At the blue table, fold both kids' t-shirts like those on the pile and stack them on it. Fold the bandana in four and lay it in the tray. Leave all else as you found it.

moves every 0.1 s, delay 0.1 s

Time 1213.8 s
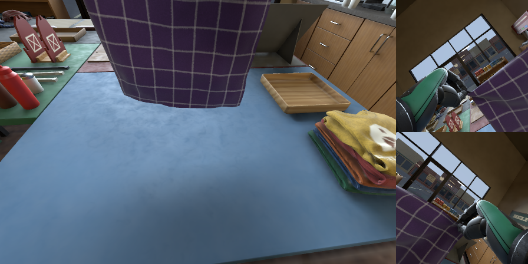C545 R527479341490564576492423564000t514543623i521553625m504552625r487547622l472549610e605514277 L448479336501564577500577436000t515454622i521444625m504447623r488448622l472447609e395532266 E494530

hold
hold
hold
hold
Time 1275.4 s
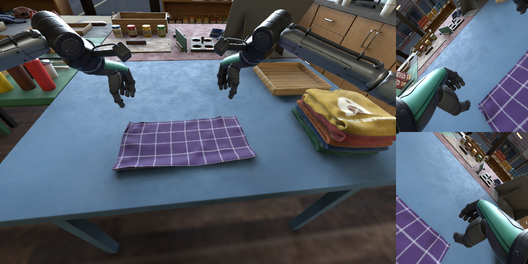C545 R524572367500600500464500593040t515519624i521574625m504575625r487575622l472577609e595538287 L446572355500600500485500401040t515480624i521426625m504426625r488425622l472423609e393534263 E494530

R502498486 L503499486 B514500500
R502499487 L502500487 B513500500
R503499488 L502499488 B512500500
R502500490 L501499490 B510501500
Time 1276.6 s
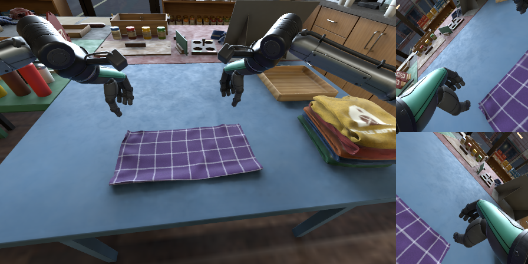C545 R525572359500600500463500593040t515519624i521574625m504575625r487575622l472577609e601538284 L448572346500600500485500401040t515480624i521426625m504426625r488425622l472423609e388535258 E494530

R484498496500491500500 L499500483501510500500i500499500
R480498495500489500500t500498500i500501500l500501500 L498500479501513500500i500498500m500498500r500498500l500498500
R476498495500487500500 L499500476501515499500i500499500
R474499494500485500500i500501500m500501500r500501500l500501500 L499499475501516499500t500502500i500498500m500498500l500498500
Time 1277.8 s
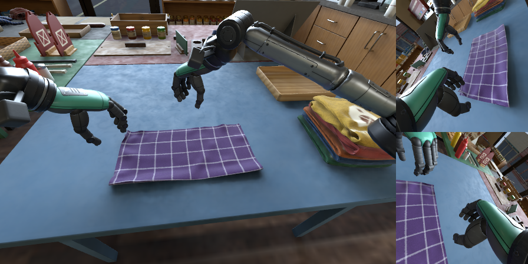C545 R492571350501600500416500555045t515517624i521577625m504577625r487577622l472580610e584539293 L448572319505600505427507432046t514484624i521423625m504423625r488422622l472420609e376536236 E494530

R470502490500484500500 L503507480500519499500
R468503488500484500500 L504507480500519498500
R467504487500484500500 L504508481500518498500
R467505487500484500500 L503509482500517499500
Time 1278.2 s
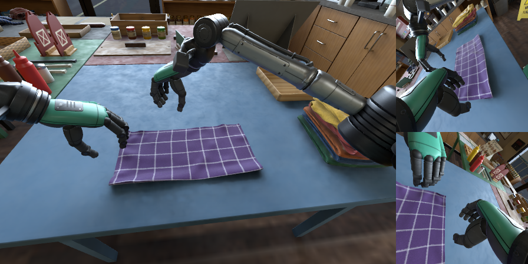C545 R479572345500600500406500534045t515517624i521577625m504577625r487577622l472580610e574541296 L450575310508600504411509455046t514484624i521423625m504423625r488422622l472420609e375537232 E494530

R467506487500484500500e473501504 L503509484500516499500
R468507487500485501500e473501503 L503508486500515499500
R470507487500486501500e473502502 L503507489500512499500
R472508488500487500500 L503506492500509499500
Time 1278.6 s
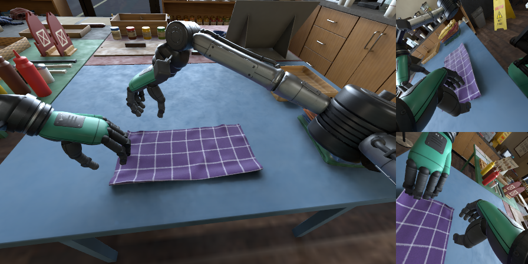C545 R465575340500600500401500511045t515517624i521577625m504577625r487577622l472580610e562542298 L451579304510599503403510476046t514484624i521423625m504423625r488422622l472420609e375538231 E494530

R475508490500489500500 L502506495500506500500
R477508492501491500500 L501505497500505500500
R480510493500492500500 L501505497500504500500
R483512494500493500500 L501504497500503500500
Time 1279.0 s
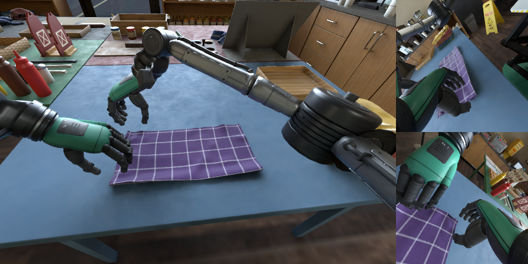C545 R454578336500600500400500495045t515517624i521577625m504577625r487577622l472580610e551543298 L452582302510599502402511485046t514484624i521423625m504423625r488422622l472420609e375539232 E494530

R487511495500495501500 L501503498500503500500
R490509496501497501500 L501502499
R495506498
R499502500500500500500
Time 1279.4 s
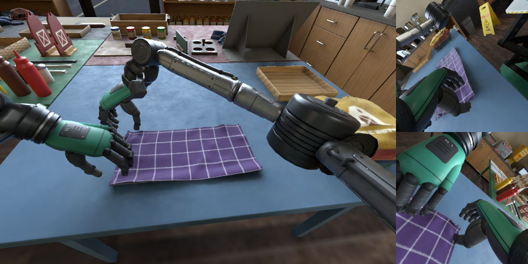C545 R449583334500600500401500489045t515517624i521577625m504577625r487577622l472580610e545545297 L452583301510599502401511489046t514484624i521423625m504423625r488422622l472420609e376540232 E494530

hold
hold
R500504499 L501503500
R501509499 L501507501
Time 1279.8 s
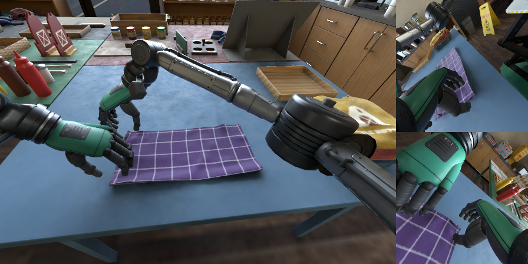C545 R449583334500600500401500489045t515517624i521577625m504577625r487577622l472580610e544545297 L452583301510599502401511489046t514484624i521423625m504423625r488422622l472420609e376540232 E494530

R501513499 L502511501e501500503
R502514500 L502512501
R502513499 L502510501500500500500
R501510499 L501509500
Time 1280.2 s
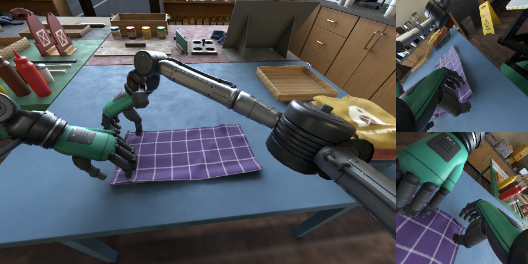C545 R450589334500600500401500489045t515517624i521577625m504577625r487577622l472580610e545548296 L453588302510599502401511489046t514484624i521423625m504423625r488422622l472420609e376540233 E494530

R500506499
R500502500
hold
Lt501500500
Rt501502500i500498500m500498500r500498500l500499500 Lt501497500i500503500m500503500r500503500l501502500
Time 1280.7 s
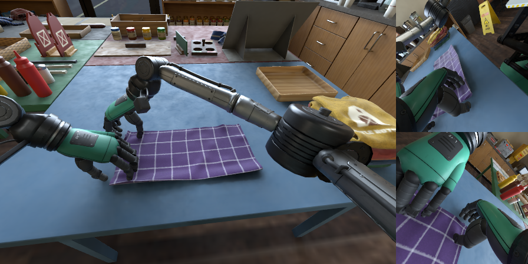C545 R450591334500600500401500489045t514517624i521577625m504577625r487577622l472580610e545549296 L453589302510599501401510489046t514483624i521423625m504423625r488422622l472420609e376541234 E494530

R501502500500500499500t501505500i500497500r500494500l500493500 L501503501t501496500i500502500m500501500r500506500l501506500
R501503500t501502500i500498500m500498500r500497500l500499500 L502503501t501490499i500504499m500502499
R501503500500500498500t501502500r500495500l500495500 L503503500t501484498i500507499m500503499r500504500l500504500
R502503501t501507499i500496499m500498499r500496500l500496500 L503503500t501486498i500505499l500502500
R503503501t501512498i500493499m500496499 L503502500t501487498i500506500m500504500r500503500l500503500
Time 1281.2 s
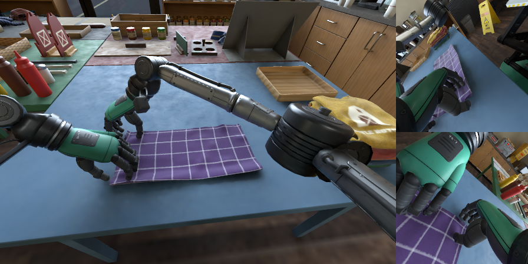C545 R450591334501600500401501489041t515519624i521575625m504575625r487573622l472576610e545549297 L454590302510600502401510489036t515477623i521428625m504425625r488428622l473426609e376541234 E494530

Ri500492499l500497500 L503501500t501490498i500506499m500505499r500504500l500504500
R503503501t501511498i500491499m500496500r500498500l500498500 L503500500t500492498i500506499m500505499r500504500l500504500
R503502501t501510498i500491499m500496500r500497500l500497500 L503500501t500493498i500506499m500506499r500504500l500505500
R504502500t500509498i500492499m500495499r500497500l500496500 Lt500496499m500504500r500504500
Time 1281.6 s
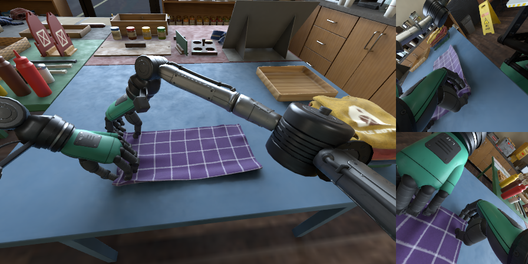C545 R450591334502600500401502489024t516531622i521570624m504571624r487569622l472571610e545549296 L455590302510599501401510489015t517463621i521435624m504431624r488432622l473430609e376541235 E494530

R503502500t500507498i500493499m500495499r500496500l500495500 L502500500t500497500i500503500m500503500l500503500
R503501500t500505499m500495500r500496500 L502499500t500497500i500503500m500503501r500503500l500503500
Rt500504499i500495499r500496500l500496500 L502499500t500496500i500503500m500503500r500503500l500503500
R502501500m500497500 L502500500t500496499i500504499m500504500r500503500l500503500
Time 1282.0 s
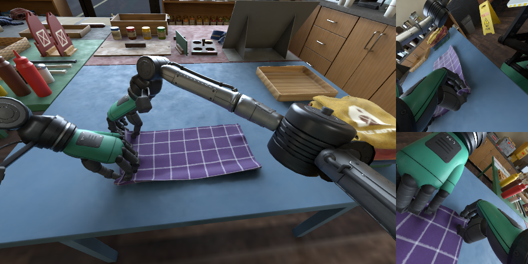C545 R452591334502600500401502489008t516540620i521562623m504565624r487564622l472566610e546549297 L456590302510599501401510489007t516459621i521439624m504435624r488436622l473434609e377541235 E494530

R502501500t500503500i500496500m500497500r500497500l501497500 L502500500t500496499i500504499r500504500l500503500
Rt500503500l501497500 Lt500496499i500504499m500503500l500503500
Ri500497500m500498500r500497500 Lr500503500l500503500
Rt500504499i500496499m500497500r500497500l500497500 Lt500496499i499504500m500503500
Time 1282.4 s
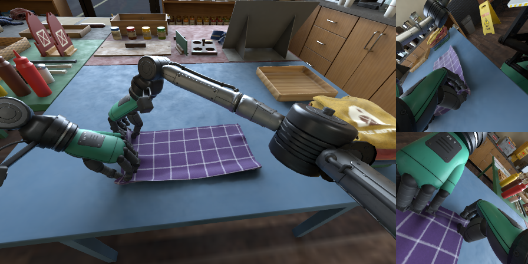C545 R452591334502600500401502489002t516542620i521558623m504561624r487560622l473562610e546549297 L456590302510599501401510489002t516457620i521442623m504439624r488440622l472438609e377542235 E494530

Rt500504499 Lt500495498i499505499r500502500l500502500
Rt500505499i499496499m500497500r500498500l500498500 Lm500503499r500502500
Ri499495499r500498500l500498500 Lt501494498i500506498m500503499r500502500l500502500
Rt500505498m501497499
Rt500506498i500494499r500498500l500498500
